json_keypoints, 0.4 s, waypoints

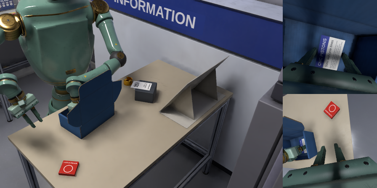R 448 -291 154, 29 30 -91, 30 -93 -21, 29. L 404 -56 20, 20 5 -98, 30 -95 1, 85. Base. Camera 1427 -448 961, -65 48 -58, 58 82 3
{"right": {"points": [412.9, -326.9, 262.7, 440.4, -268.4, 158.7, 455.0, -313.6, 148.5]}, "left": {"points": [380.0, -61.9, 137.3, 419.2, -105.9, 20.4, 388.0, -5.8, 19.3]}, "base": [0.0, 0.0, 0.000]}

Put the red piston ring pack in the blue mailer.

{"right": {"points": [413.0, -326.9, 262.7, 440.5, -268.5, 158.7, 455.1, -313.6, 148.5]}, "left": {"points": [373.7, -44.6, 237.7, 411.9, -87.9, 120.1, 380.6, 12.2, 119.9]}, "base": [-0.1, -0.1, 0.000]}
